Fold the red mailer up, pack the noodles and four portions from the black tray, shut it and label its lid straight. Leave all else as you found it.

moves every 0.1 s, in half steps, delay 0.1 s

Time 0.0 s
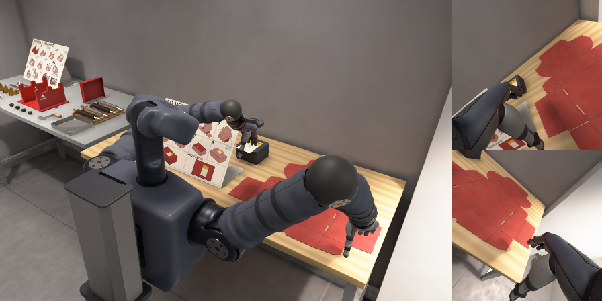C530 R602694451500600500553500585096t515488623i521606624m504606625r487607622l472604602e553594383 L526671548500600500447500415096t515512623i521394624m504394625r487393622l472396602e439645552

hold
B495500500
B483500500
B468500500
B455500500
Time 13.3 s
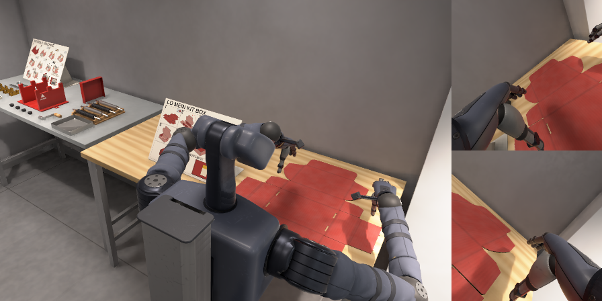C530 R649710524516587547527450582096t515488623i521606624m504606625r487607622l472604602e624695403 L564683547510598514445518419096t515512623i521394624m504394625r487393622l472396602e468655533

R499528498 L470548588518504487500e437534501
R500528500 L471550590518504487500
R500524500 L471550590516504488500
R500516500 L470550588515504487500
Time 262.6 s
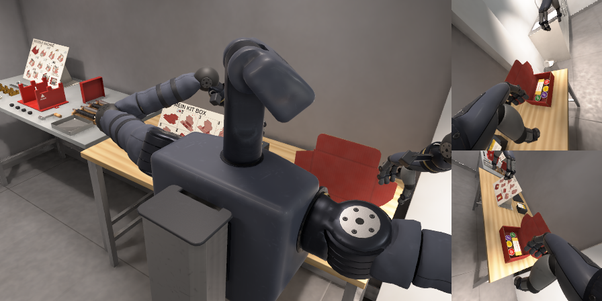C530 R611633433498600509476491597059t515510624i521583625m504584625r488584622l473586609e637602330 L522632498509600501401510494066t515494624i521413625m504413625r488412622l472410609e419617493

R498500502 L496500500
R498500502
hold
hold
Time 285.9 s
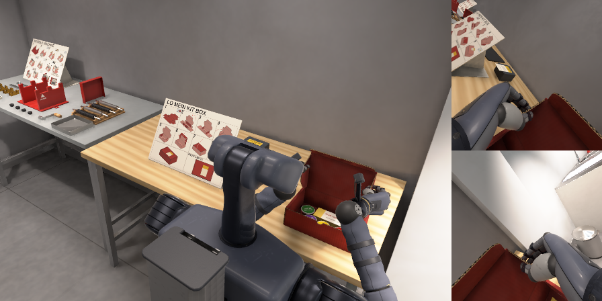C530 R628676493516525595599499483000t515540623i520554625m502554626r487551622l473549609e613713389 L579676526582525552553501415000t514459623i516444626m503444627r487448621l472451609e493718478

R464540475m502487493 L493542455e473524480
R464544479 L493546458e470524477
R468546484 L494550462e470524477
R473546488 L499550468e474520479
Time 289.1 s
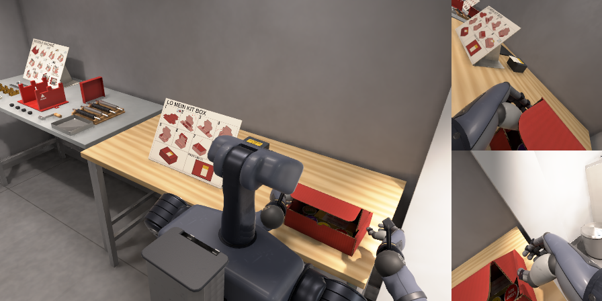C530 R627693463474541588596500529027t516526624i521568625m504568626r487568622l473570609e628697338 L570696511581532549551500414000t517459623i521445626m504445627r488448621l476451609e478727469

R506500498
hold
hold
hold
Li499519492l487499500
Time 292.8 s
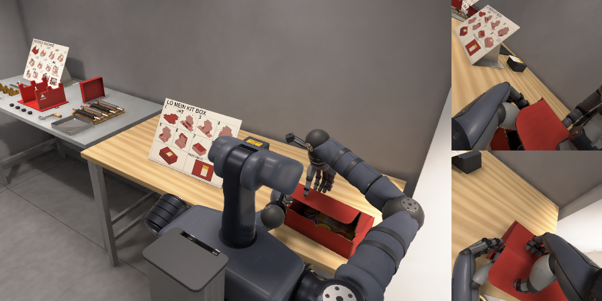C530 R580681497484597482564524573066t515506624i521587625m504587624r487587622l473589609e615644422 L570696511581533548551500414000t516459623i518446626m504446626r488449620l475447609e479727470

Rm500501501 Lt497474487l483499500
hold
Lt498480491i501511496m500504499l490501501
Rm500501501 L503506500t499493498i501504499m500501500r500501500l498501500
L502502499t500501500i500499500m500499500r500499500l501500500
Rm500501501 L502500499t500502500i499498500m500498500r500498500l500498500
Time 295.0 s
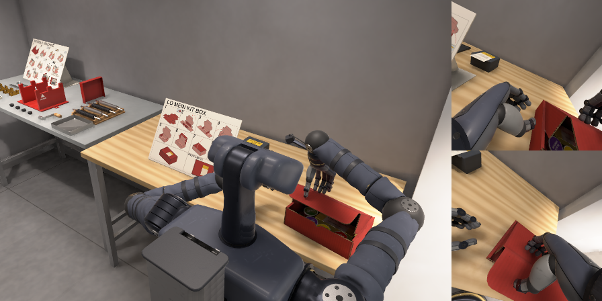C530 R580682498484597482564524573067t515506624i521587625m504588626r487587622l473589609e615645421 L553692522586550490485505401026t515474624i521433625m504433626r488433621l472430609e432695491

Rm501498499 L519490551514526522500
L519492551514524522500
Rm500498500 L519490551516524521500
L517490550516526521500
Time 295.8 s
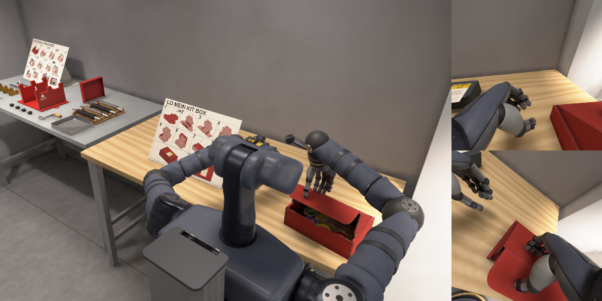C530 R580682498484597482564524573067t515506624i521587625m504588625r487587622l473589609e615645421 L560689543559577475447514417026t515474624i521433625m504433626r488433621l472430609e448681504

L502498509
L498500501501500502500
Rm499498501 Le496492501
hold
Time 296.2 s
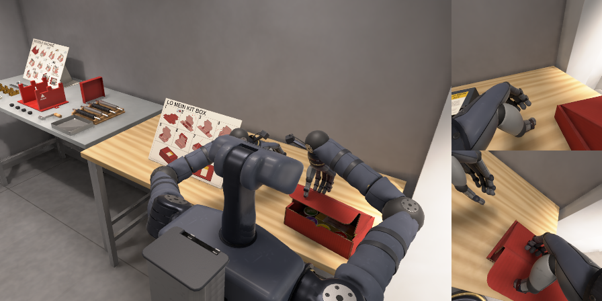C530 R580682498484597482564524573067t515506624i521587625m504588625r487587622l473589609e615645421 L561688547553581475441514420026t515474624i521433625m504433626r488433621l472430609e453679506

hold
hold
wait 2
L502498499
Rm500499500
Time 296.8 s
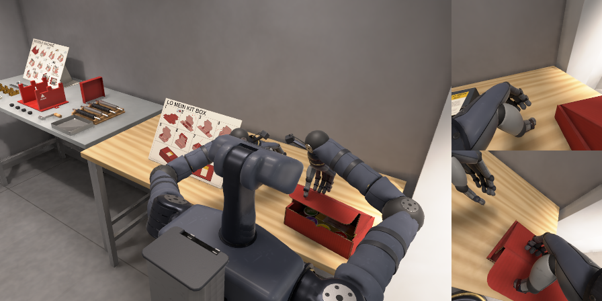C530 R580682498484597482564524573066t515506624i521587625m504587626r487587622l473589609e615645421 L561688547553581475441514420026t515474624i521433625m504433626r488433621l472430609e452679506

hold
hold
Rm500499499 L511504502507514502500t500508500i500492500m500492500r499491500l500492500
R499502498502500499500 L521506502514528505500t500517500i500483500m500483500r500484500l500483500
L527508502518532507500r500484500
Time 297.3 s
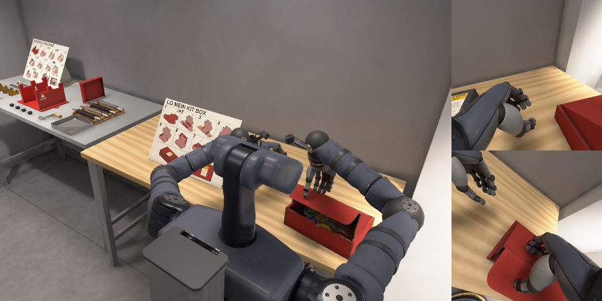C530 R580682498484597482564524573067t515506624i521587625m504588625r487587622l473589609e615645421 L562689547551582475438515423029t515475624i521431625m504431626r488431622l472429609e454679506

R499502498 L525506504518532507500
R499502498502502499500 L525506504516532508500
R499502498 L525508504516532508500
R499502498m500499501 L527508502518534507500
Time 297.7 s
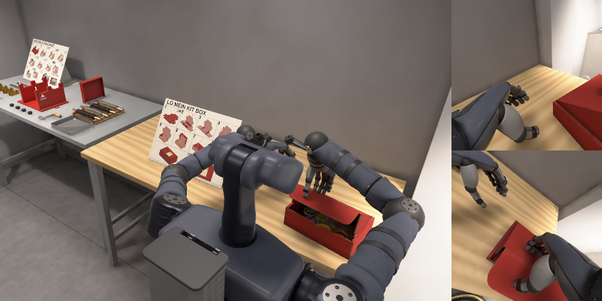C530 R580682497485597483565522573067t515506624i521587625m504587625r487587622l473589609e616645421 L567690547540588474421519442059t515490624i521416625m504416626r488415622l472413609e463678508

R498502497502500499500 L526508501518534507500
L527506500518532507500
L527508499518532507500
R499502498500500500500 L529510495518532507500
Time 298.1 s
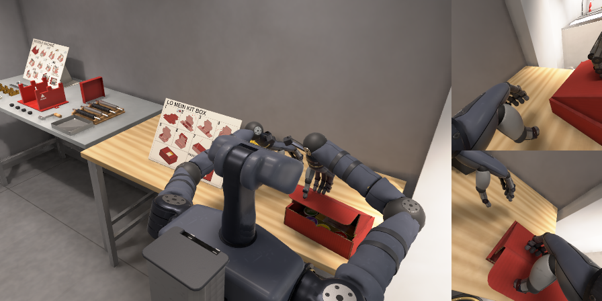C530 R579682497486598484565521573067t515506624i521587625m504588625r487587622l473589609e616645421 L572692548529593477408521467060t515491624i521416625m504416626r488415622l472413609e474676508

R499504498502500499500 L534512492518532507500
Rm500498500 L539516485519530506500
R499502498502500499500 L546520478520530503500
R498502497 L557530462520530503500
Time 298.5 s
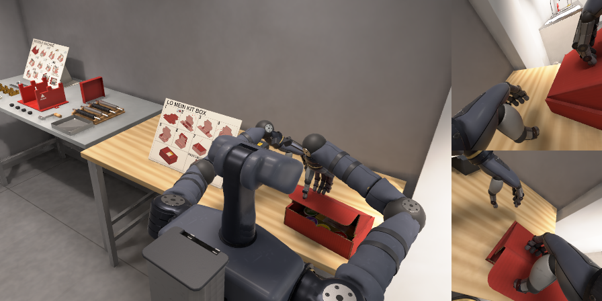C530 R579683497487598485565520573067t515506624i521587625m504588625r487587622l473589609e616645421 L579695546520597484402519492060t515491624i521416625m504416626r488415622l472413609e486673507

L564536449520528500500
R499502498502500499500 L556542448519524498500
R499502498 L538544454514518499500
R498502497 L514540469507510500500e496520495
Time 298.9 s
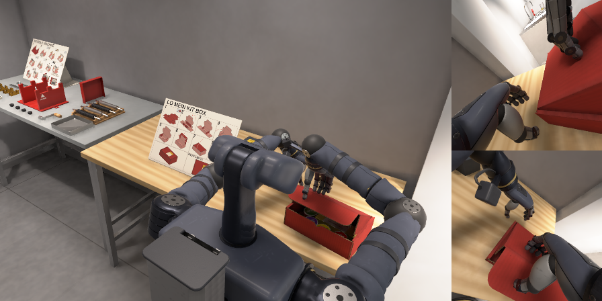C530 R579683497488598487565518574067t515506624i521587625m504588625r487587622l473589609e616645421 L592703537517598494403518516060t515491624i521416625m504416626r488415622l472413609e496675504

R498502497500502500500 L498534481
R498502497502502499500m500497500 L489532488
R499502498503500498500 L490528487
R499506498508500494500 L492516493
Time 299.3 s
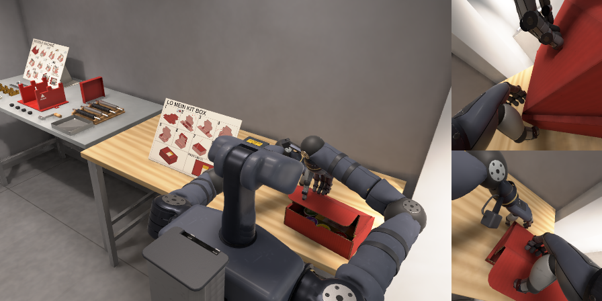C530 R579683497489599488566517573067t515506624i521587625m504588625r487587622l473589609e616645420 L593711532517599496404517521060t515491624i521416625m504416626r488415622l472413609e495680504

R499510498512500489500 L496504498
R499510498515500486500 L499500498
R501512502516500485500 L499500498
R504516505520500483500t500501500 L498500497
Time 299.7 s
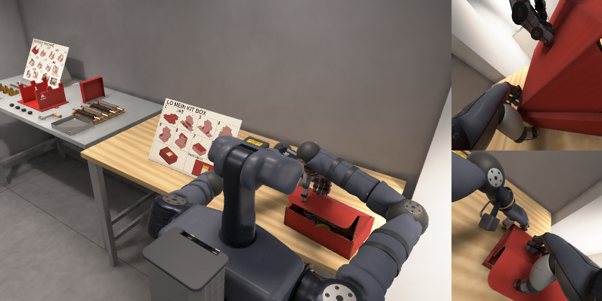C530 R579685497496600496567506574066t515506624i521587625m504585625r487587622l473589609e617645420 L592713531517598496404517520060t515491624i521416625m504416626r488415622l472413609e493682504

R506518508521500482500m500501500 L498500497i501500500
R511520512518500484500t501502500m500502500 L498500497
R514520515513500488500t501503500 L496500495
R518522517510500493500e502502499
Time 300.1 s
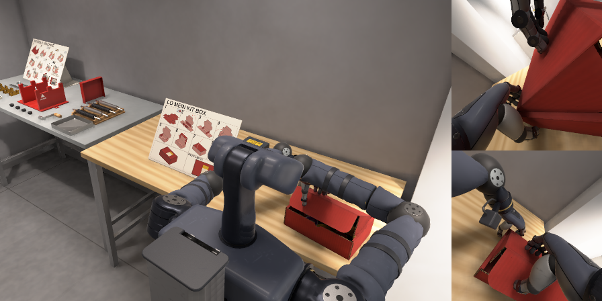C530 R580688499509599509566487574068t514504624i521587625m504586625r487587622l473589609e618647419 L592713531517599496404517520060t515491624i520415625m504416626r488415622l472413609e492682504

R516522518505500496500t501505500e502504499 L498500494i502502500
R513522510508502494500t501507501
R505524504510502490500t501508501 Li502503500
R500522500510500490500t502509501
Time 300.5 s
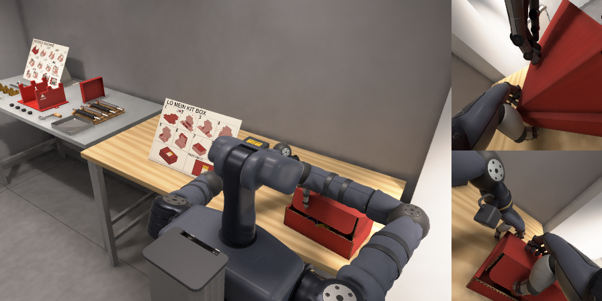C530 R583693502513598515565481573070t514502624i521587625m504587625r487587622l473589609e618648419 L591713531517599496403517519061t515491624i520414625m504416626r488415622l472413609e492682504

R498520497510500493500t502510501 Li502503500
R499520496510500493500t502510501
R499520496508502491500t502510500 Li502504501
R498516497502502499500 L500500497i503504501
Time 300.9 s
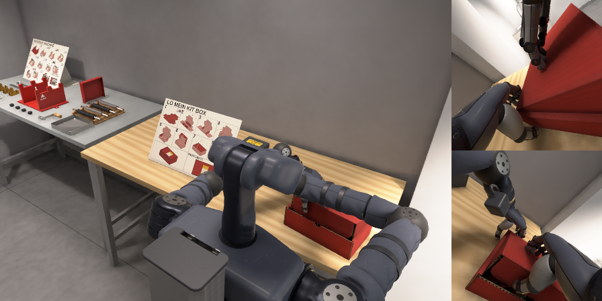C530 R583697501518596521564472572068t515504624i521587625m504587625r487587622l473589609e619651419 L591713531517599496403517519060t515491624i520415625m504416626r488415622l472413609e492682504

R498510497494500505500t501509500 L502500499
R499508498
hold
hold
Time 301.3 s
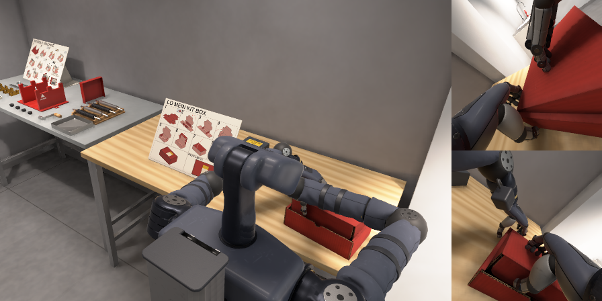C530 R582698500518596520564473572068t515506624i521589625m504590625r487587622l473589609e618652419 L592713531517599496403517519060t515491624i521416626m504416626r488415622l472413609e493682504

Ri500497500m500496501
R500506500496500505500t501504501i500501501m500500501r500505500l499505498 L498498501
R495510494493500508500t502503501i500502501 L496484518500500500500i501503500
R490516487488500511500t502503500i500502500 L488464537499494498500
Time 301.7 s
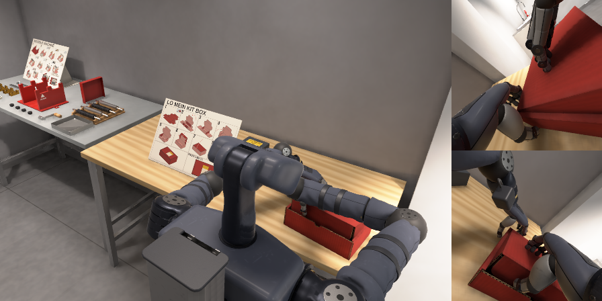C530 R582698500518596520564473572070t515506625i521590625m504591625r487588622l473589609e618652419 L592713531517599496403517520060t515491624i522416626m504416626r488415622l472413609e493682504

R490518487482500516500t501504500 L464448545496486498500i500501499
R491514492479500518500t499504500i500498500m500497500r500496499l499500500 L440442543493480500500i499498500
R492512493479500518500t499504500i500495500m500494500r500500499l500503499e498500501 L426438538491476502500
R492512493480500517500t499494500i500499500m500496500r500501500 L425438529493476500500i499498500
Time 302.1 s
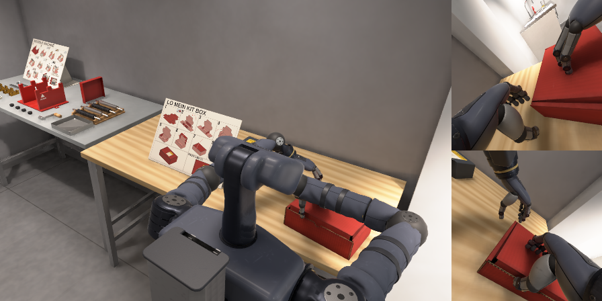C530 R580701498509599510566487574070t516508625i521592625m504595625r487591622l473590609e619654419 L584703540517598495402518510059t515491624i522418625m504416626r488415622l472413609e488677506

R496512495484500515500i500501500m500496500 L422446503496482501500
R498514497488500511500m500496500 L421458475498488504500e408490507
R499514498492500506500 L423468451499494506500e406492501
R499518498 L428476434501498504500e411496495
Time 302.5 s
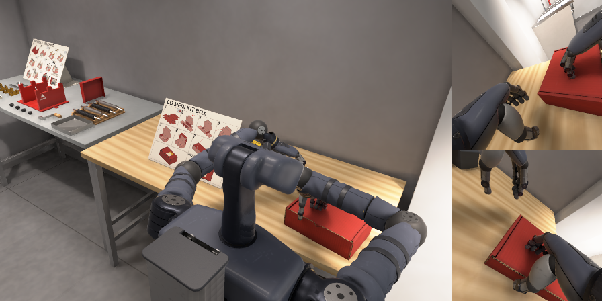C530 R578703496499600499567501575074t515503625i521591626m504594625r487592622l473593608e619654419 L567692541517598494402517495060t515491624i521416625m504416626r488415622l472413609e470675509

R500520497m501495501 L431480429501500504500e414498490
R500514497m501494501 L431482429502502506500e420492488
R500486497m501493501 L431482429502502506500e424486485
R505454494498498501500 L433480431501500504500
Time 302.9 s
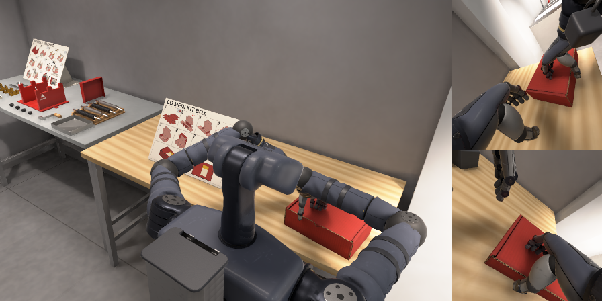C530 R578703496499600499566501575075t515503625i521591625m504594625r487592622l473593608e619654419 L551686526514599496401514494060t515491624i521416625m504416626r488415622l472413609e451673507

R530438483511494494500m500498501 L430478427501500504500
R553446467520490487500m500503500 L431476425502502503500
R567468457528488484500 L433478425504502505500
R572486456531488481500e561498409 L438480431502500506500
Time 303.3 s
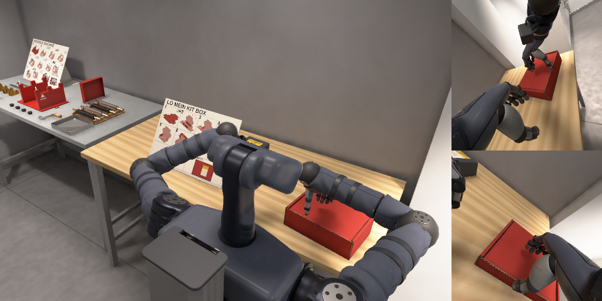C530 R584693493504600506563493577073t515503625i521591626m505589626r487592622l473593608e624650413 L536682511512599499401512494060t515491624i521416625m504416626r488415622l472413609e435669502

R572494456530488480500 L448484444e450474473
R570492457528488481500 L459488459500500503500e459476476
R570494457528486481500 L478494477
R572496456530486480500 L494498492
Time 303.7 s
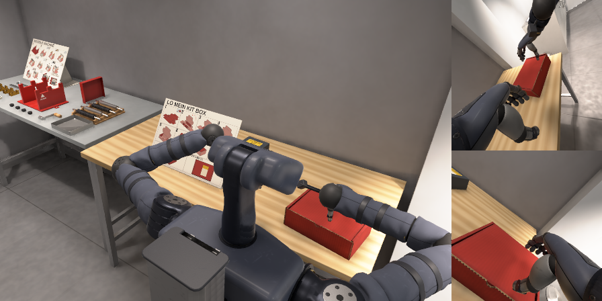C530 R600690484516594529553467578074t515503625i521591626m505591626r487592622l473593608e636650392 L524678498509600501401509494060t515491624i521416625m504416626r488415622l472413609e423664496

R572496456530488480500 L502500499
R570496457530488483500
R561496461528488484500
R551496469522490486500
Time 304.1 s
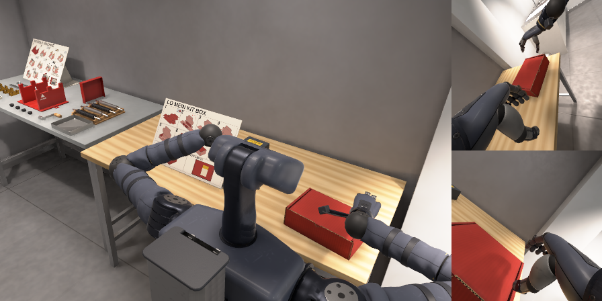C530 R616688476525582551539443573074t515503625i521591626m505591626r487592622l473593608e643657367 L524678497509600500401509494060t515491624i521416625m504416626r488415622l472413609e422663495

R531498481513494490500
hold
hold
hold
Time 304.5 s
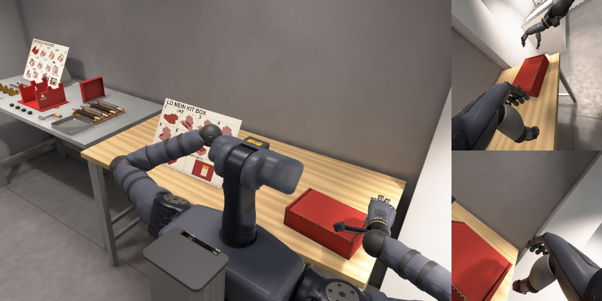C530 R623687471528574561531433568074t515503625i521591626m505591626r487592622l473593608e642660355 L524678497509600500401509494060t515491624i521416625m504416626r488415622l472413609e422663495

hold
R502500499
R502496499e500486503 L500496500
R500484500e501476502 L500484500e500482500
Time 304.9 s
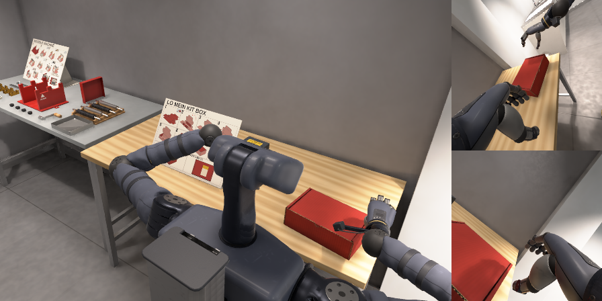C530 R623687472528574561531433568074t515503625i521591626m505591626r487592622l473593608e642660355 L524678497509600500401509494060t515491624i521416625m504416626r488415622l472413609e422663495

R498466501e501468502 L500466500e500468500
R499452498e500458500 L500452500e501458502
R500452497e500456500 L499452498e504460502
R500460500e500462500 L500460500e501464502
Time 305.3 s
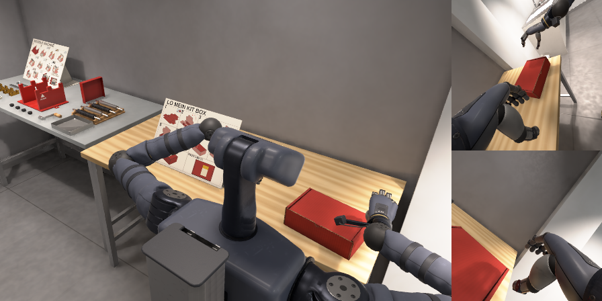C530 R623681472528574561531433568074t515503625i521591626m505591626r487592622l473593608e643653355 L524672497509600500401509494060t515491624i521416625m504416626r488415622l472413609e423657496

R501466502e500468500 L500468500e500468500
R500470500e500470500 L500470500e500470500
R500472500e500472500 L500472500e500472500
R500478500e500474500 L500478500e498472497
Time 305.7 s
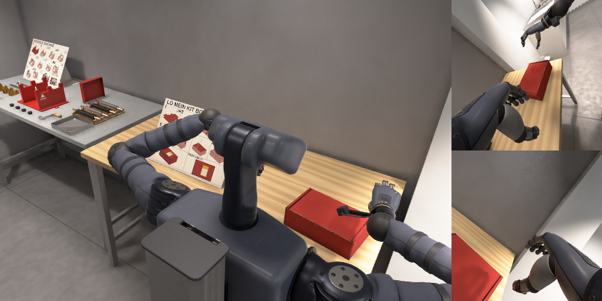C530 R623673472528574561531433568074t515503625i521591626m505591626r487592622l473593608e643646355 L524664497509600500401509494060t515491624i521416625m504416626r488415622l472413609e423650496

Re500482503 L500490500e494476495
Le495488496
hold
hold
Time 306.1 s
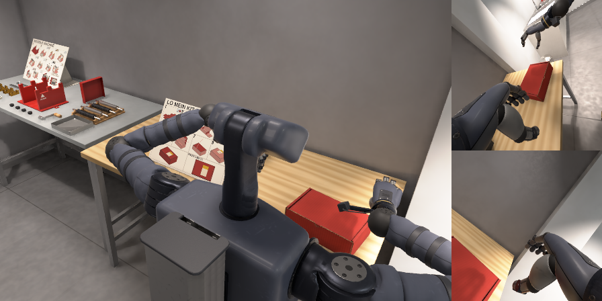C530 R623670472528574561531433568074t515503625i521591626m505591626r487592622l473593608e643642355 L524661497509600500401509494060t515491624i521416625m504416626r488415622l472413609e422646495

hold
B501500501
B504500508
R500500500 B508500519
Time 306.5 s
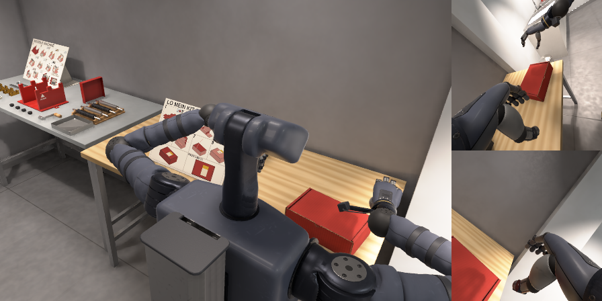C530 R623670472528574561531433568074t515503625i521591626m505591626r487592622l473593608e643642356 L524661497509600500401509494060t515491624i521416625m504416626r488415622l472413609e422646495

L500500503 B514500532
R498502504 B519501544
L498502504 B524501555
R498500504 B527502562
